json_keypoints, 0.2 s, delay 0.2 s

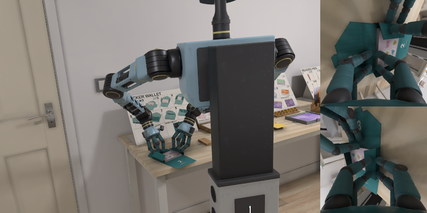R 364 132 829, -31 52 -80, 41 -68 -60, 7, tips 19 -12 131, 19 11 132, -19 11 131, -19 -11 131. L 370 230 820, -47 -28 -84, -72 -44 54, 6, tips 19 12 131, 19 -11 131, -19 -11 131, -19 12 131. Base. Camera -906 363 1350, 97 -12 -22, -14 -99 -8
{"right": {"points": [401.1, 70.2, 925.0, 358.4, 141.4, 837.4, 369.5, 123.1, 821.2], "thumb": [18.7, -11.5, 130.9], "index": [18.6, 11.5, 131.6], "middle": [-18.6, 11.3, 130.8], "ring": [-18.6, -11.1, 130.7]}, "left": {"points": [426.0, 263.7, 920.8, 360.6, 224.4, 827.2, 379.6, 235.9, 812.8], "thumb": [18.6, 11.8, 131.1], "index": [18.6, -10.9, 130.7], "middle": [-18.6, -10.9, 130.8], "ring": [-18.6, 12.1, 131.0]}, "base": [0.0, 0.0, 0.000]}

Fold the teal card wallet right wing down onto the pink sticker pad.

{"right": {"points": [399.1, 74.1, 923.3, 356.4, 145.1, 835.5, 367.2, 127.2, 819.7], "thumb": [18.7, -11.4, 130.8], "index": [18.6, 11.3, 131.3], "middle": [-18.6, 10.7, 131.1], "ring": [-18.6, -11.3, 130.9]}, "left": {"points": [425.6, 263.8, 917.3, 356.1, 221.7, 827.0, 383.5, 238.5, 806.2], "thumb": [18.6, 12.0, 131.2], "index": [18.6, -22.9, 133.7], "middle": [-18.6, -21.8, 133.8], "ring": [-18.6, 11.6, 131.2]}}
